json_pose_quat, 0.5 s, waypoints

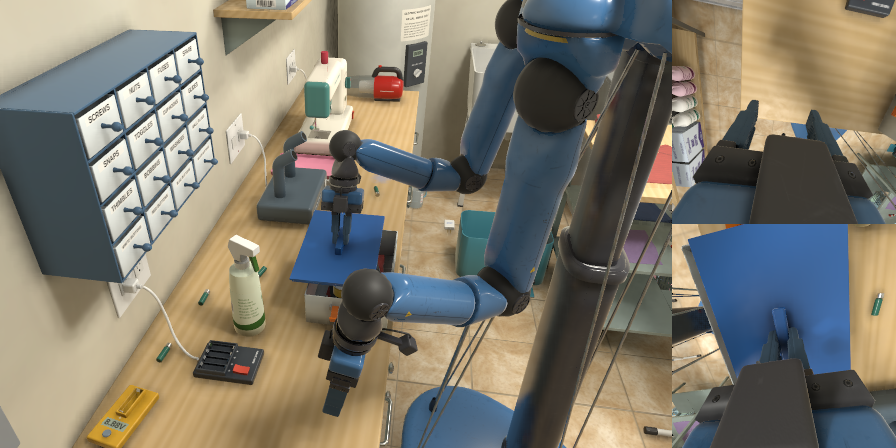R 439 -32 140, 0 27 -96, 100 1 0, 15. L 366 423 151, 21 -1 -98, -1 -100 0, 70. Base. Camera 258 1009 884, 15 -82 -55, -98 -18 0
{"right": {"position": [0.439, -0.032, 0.140], "rotation": [0.094, -0.697, -0.705, -0.096], "gripper": 0.015}, "left": {"position": [0.366, 0.423, 0.151], "rotation": [0.002, 0.995, -0.006, 0.103], "gripper": 0.070}, "base": [0.000, 0.000, 0.000]}

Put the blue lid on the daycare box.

{"right": {"position": [0.401, -0.019, 0.126], "rotation": [0.097, -0.696, -0.705, -0.095], "gripper": 0.000}, "left": {"position": [0.366, 0.423, 0.152]}}
